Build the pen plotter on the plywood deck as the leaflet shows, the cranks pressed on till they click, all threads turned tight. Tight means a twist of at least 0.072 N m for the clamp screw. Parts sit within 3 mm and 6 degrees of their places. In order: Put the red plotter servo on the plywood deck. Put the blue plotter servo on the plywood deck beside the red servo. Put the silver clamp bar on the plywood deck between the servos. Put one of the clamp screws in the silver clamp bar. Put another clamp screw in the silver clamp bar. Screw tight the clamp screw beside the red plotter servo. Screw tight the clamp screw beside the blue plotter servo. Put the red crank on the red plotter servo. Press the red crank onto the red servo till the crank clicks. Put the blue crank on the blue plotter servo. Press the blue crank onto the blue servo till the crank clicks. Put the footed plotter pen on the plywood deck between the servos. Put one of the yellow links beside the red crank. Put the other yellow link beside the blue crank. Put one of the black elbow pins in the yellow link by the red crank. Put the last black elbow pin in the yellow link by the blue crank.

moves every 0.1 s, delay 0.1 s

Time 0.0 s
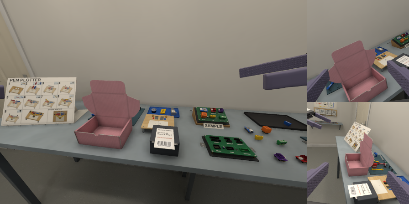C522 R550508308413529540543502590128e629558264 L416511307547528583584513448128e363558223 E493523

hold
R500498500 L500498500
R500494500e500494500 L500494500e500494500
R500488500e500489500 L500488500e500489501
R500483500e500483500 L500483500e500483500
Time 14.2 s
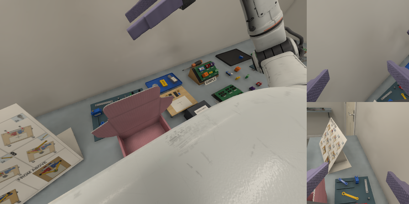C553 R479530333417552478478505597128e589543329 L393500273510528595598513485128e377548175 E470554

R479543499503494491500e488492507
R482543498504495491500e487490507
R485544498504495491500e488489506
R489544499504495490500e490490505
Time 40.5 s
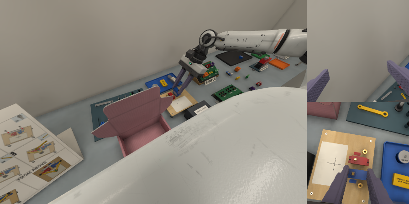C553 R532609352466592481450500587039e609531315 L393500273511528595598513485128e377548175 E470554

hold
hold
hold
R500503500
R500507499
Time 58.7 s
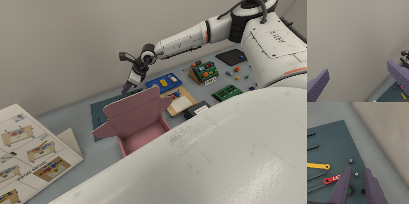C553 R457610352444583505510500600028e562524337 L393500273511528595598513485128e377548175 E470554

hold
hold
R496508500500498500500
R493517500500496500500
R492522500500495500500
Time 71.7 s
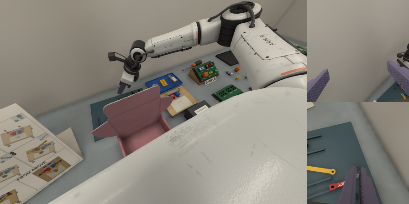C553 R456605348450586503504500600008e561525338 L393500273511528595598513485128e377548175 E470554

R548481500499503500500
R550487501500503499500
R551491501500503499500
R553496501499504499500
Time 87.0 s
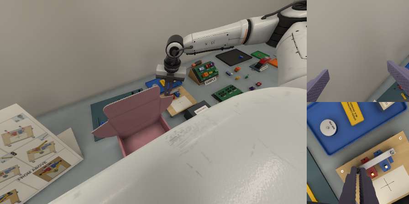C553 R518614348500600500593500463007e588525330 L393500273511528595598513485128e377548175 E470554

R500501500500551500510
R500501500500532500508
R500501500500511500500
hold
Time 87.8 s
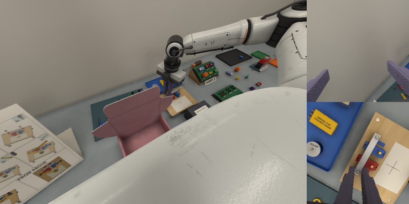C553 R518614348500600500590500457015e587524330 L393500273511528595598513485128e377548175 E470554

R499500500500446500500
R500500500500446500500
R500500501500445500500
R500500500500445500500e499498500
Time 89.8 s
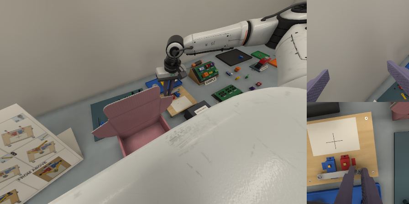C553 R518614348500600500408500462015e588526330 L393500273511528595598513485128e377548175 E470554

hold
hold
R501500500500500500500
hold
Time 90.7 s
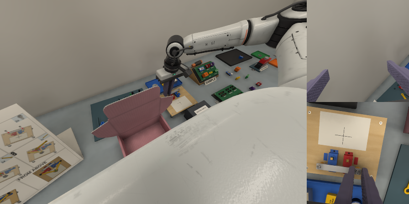C553 R518614348500600500412500452015e588525330 L393500273511528595598513485128e377548175 E470554

hold
R500500500
R500500500500504500500
R500500500500523500500
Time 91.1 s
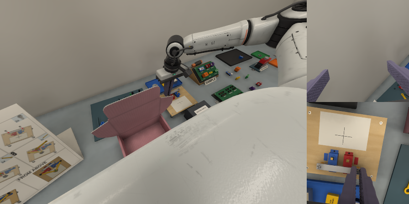C553 R518614348500600500411500454008e588525330 L393500273511528595598513485128e377548175 E470554

R500500500500543500500
R500500500500552500500
R500501500500554500500e500498500
R500501500500555501500
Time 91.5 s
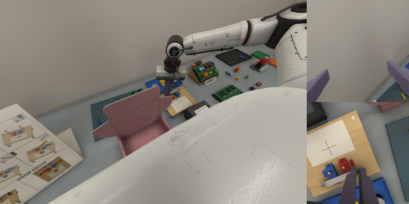C553 R518614348500600500403500524007e588526330 L393500273511528595598513485128e377548175 E470554

R500501500500555501500
R500501500500555500500e500498500
R500501500500555500500
R500501500500554500500
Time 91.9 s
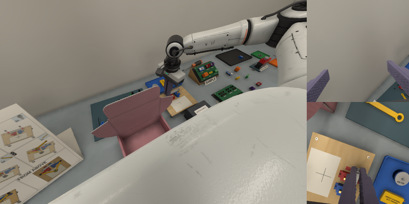C553 R518614348500600500452500588007e588525330 L393500273511528595598513485128e377548175 E470554

R500501500500554501500
R500501500500555501500e499498500
R500501500500555500500
R500501500500554500500
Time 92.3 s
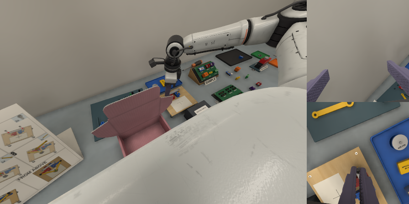C553 R518614348500600500531500595007e588525330 L393500273511528595598513485128e377548175 E470554

R500501500500554500500
R500501500500555500500e500499500
R500501500500555500500
R500501500500554500500
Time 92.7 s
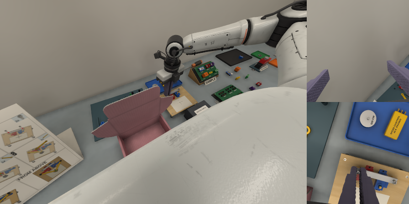C553 R518614348500600500591500542007e588525330 L393500273511528595598513485128e377548175 E470554

R500501500500554500500e500498500
R500501500500555500500
R500501500500555500500
R500501500500555500500
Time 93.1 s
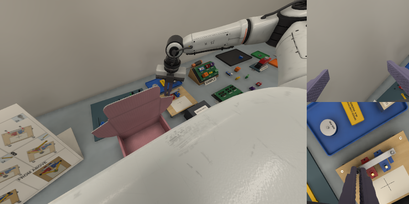C553 R518614348500600500593500463007e588525330 L393500273511528595598513485128e377548175 E470554

R500501500500551500510e499497500
R500501500500532500507
hold
hold
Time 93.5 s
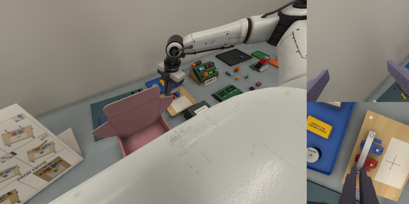C553 R518614348500600500564500423013e587524330 L393500273511528595598513485128e377548175 E470554

hold
hold
R500500501501496500500
R500500501501477500500
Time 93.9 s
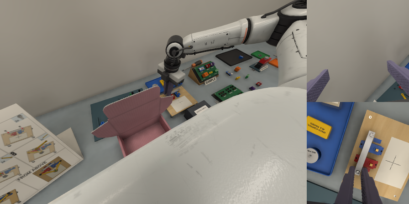C553 R518614348500600500569500428014e587524330 L393500273511528595598513485128e377548175 E470554

R500500500500457500500
R500500500499448500500
R500500500500446500500e500500500
R500500500500445500500
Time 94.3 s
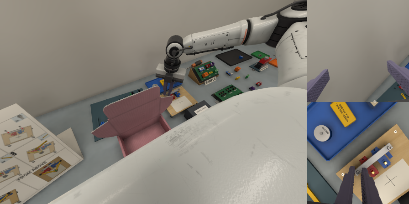C553 R518615348500600500600500497014e588525330 L393500273511528595598513485128e377548175 E470554

R500499500500445500500
R500500500500445500500e499498500
R500500500500445500500
R500500500500446500500
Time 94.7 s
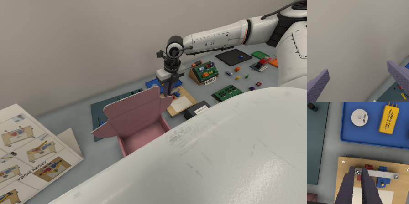C553 R518614348500600500577500564014e587525330 L393500273511528595598513485128e377548175 E470554

R500500500500446500500
R500500500500445500500
R500500500500445500500e500500500
R500500500500446500500
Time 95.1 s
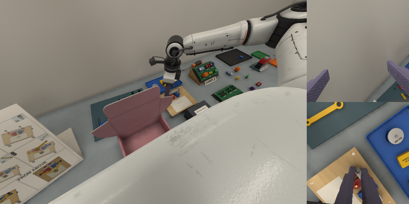C553 R518615348500600500496500600014e588526330 L393500273511528595598513485128e377548175 E470554

R500500500500446500500
R500500500500445500500e499499500
R500500500500445499500
R500500500500446500500
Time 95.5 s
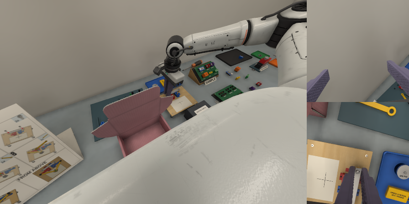C553 R518614348500600500424500565014e588525330 L393500273511528595598513485128e377548175 E470554

R500500500500446500500
R500500500500445500500e500499500
R500500500500445499500
R500500500500446499500
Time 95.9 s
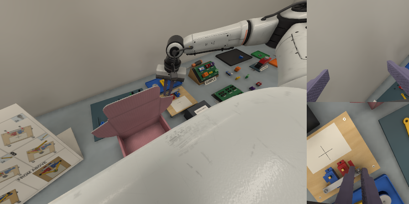C553 R518614348500600500400500499014e588526330 L393500273511528595598513485128e377548175 E470554

R500500500500449500500
R501500500500468500500
R500500500500489500500
hold
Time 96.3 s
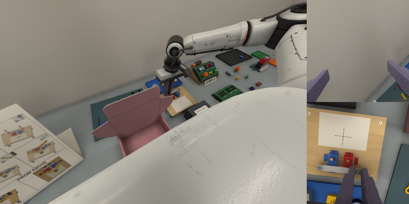C553 R518614348500600500412500452014e588526330 L393500273511528595598513485128e377548175 E470554

hold
hold
R500500500500500500485
hold
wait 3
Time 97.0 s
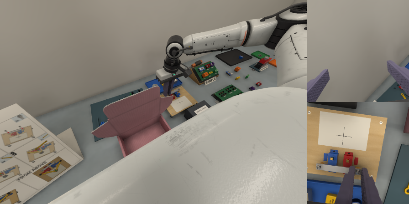C553 R518614348500600500412500452008e588526330 L393500273511528595598513485128e377548175 E470554

hold
R500500500500504500500e499496500
R500500500500523500500e499496500
R500500500500543500500
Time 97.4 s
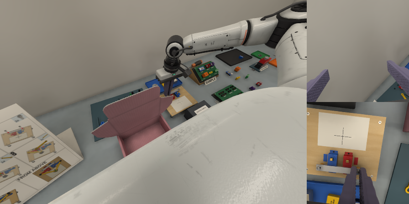C553 R518614348500600500403500474008e588525330 L393500273511528595598513485128e377548175 E470554

R500500500500552500500
R500500500500554500500
R500500500500555500500e500498500
R500500500500555500500
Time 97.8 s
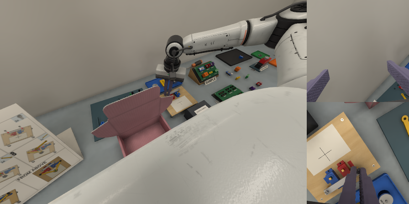C553 R518614348500600500410500544008e588526330 L393500273511528595598513485128e377548175 E470554

R499500500501554500500
R499500500501554500500e500499500
R499500500500555501500
R499500500500555501500
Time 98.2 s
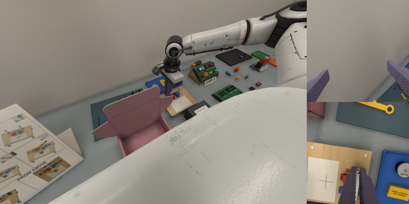C553 R518614348501600500470500596008e587525330 L393500273511528595598513485128e377548175 E470554

R499500500500554501500e499498500
R499500500500554501500
R499500500501555500500
R499500500501555500500
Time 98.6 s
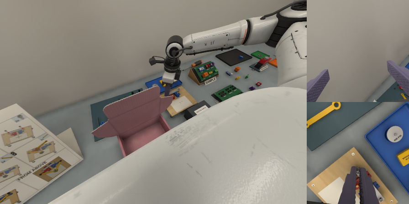C553 R518614348500600500550500587008e587525330 L393500273511528595598513485128e377548175 E470554

R499500500500554501500e499499500
R499500500500554501500
R499500501500555501500
R500500501500555500500e500499500
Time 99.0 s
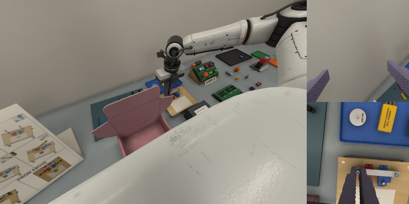C553 R518614348500600500597500523008e587525330 L393500273511528595598513485128e377548175 E470554

R500500501500555500500
R500500501501555500500
R500500501501554500500e499498500
R500500500500550500510
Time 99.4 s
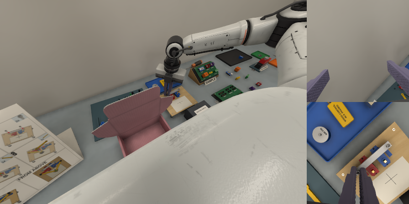C553 R518614348500600500583500445008e587525330 L393500273511528595598513485128e377548175 E470554

R500500500500532500507
R500500500500512500500
hold
hold
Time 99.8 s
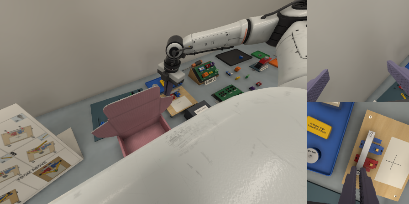C553 R518614348500600500564500423015e587525330 L393500273511528595598513485128e377548175 E470554

hold
R500500500500496500500
R500500500500477500500
R500500500500457500500
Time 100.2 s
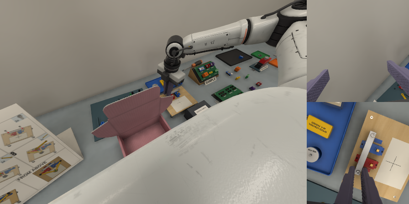C553 R518614348500600500580500440015e587525330 L393500273511528595598513485128e377548175 E470554

R500500500500447500500e500499500
R500500500500445500500
R500500500500446500500
R500501500500446500500
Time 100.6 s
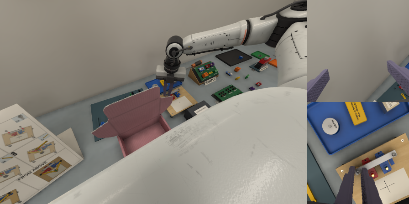C553 R518615348500600500599500517015e588525330 L393501273511528595598513485128e377549175 E470554

R500500500500445500500e499498500
R500500500500445500500
R500499500500445500500
R500500500500446500500
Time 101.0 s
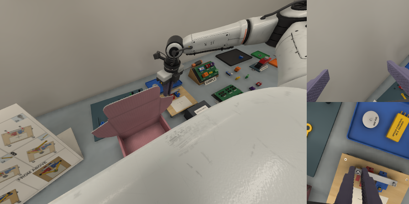C553 R518614348500600500554500584015e588525330 L393500273511528595598513485128e377548175 E470554

R500500500500446500500e500499500
R500500500500445500500
R500500500500445500500
R500500500500446500500
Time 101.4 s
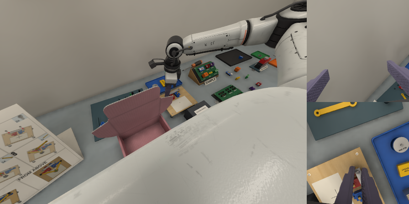C553 R518615348500600500476500597015e588526330 L393501273511528595598513485128e377549175 E470554

R500500500500446500500e499498500
R500500500500445499500
R500499500500445499500
R500500500500446500500
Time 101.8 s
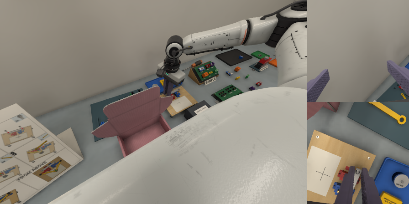C553 R518614348500600500418500557015e587525330 L393500273511528595598513485128e377548175 E470554

R501500500500446500500e502500499
R501500500500445500500
R500500500500445500500
R500500500500449499500e498499501
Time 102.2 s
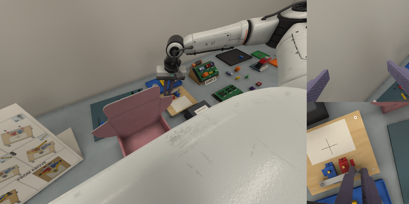C553 R518614348500600500402500479015e588526330 L393500273511528595598513485128e377548175 E470554

R500500500500468499500
hold
hold
hold
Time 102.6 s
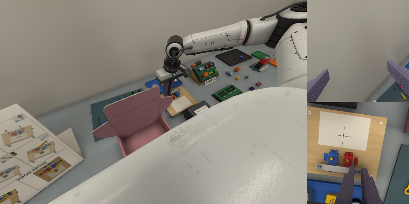C553 R518614348500600500412500452015e588526330 L393500273511528595598513485128e377548175 E470554

R500500500500500500485
hold
hold
hold
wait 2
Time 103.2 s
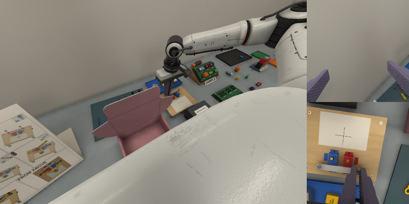C553 R518614348500600500412500452007e588526330 L393500273511528595598513485128e377548175 E470554

R500500500500512500500
R500500500500534500500
R500500500500549501500
R500501500500554501500e499499500
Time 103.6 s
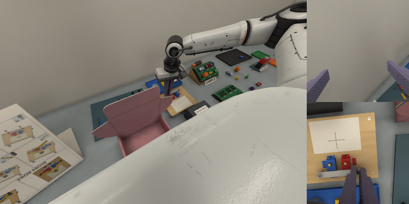C553 R518614348500600500400500494007e588526330 L393500273511528595598513485128e377548175 E470554

R500501500500555500500
R500501500500555500500
R500501500500554500500e500499500
R500501500500554501500
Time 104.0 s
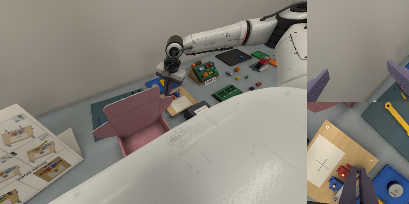C553 R518614348500600500427500569007e588526330 L393500273511528595598513485128e377548175 E470554

R500501500500555501500
R499501500500555500500e500497500
R499501500500555500500
R499501500500554500500
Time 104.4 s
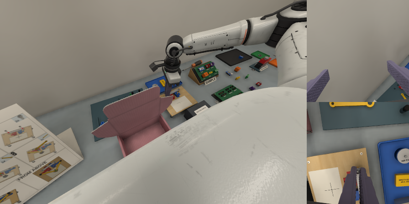C553 R518614348500600500511500599007e587525330 L393500273511528595598513485128e377548175 E470554

R499501500500554500500
R500501500501555501500e499500500
R500501500501555501500
R500501500500554500500
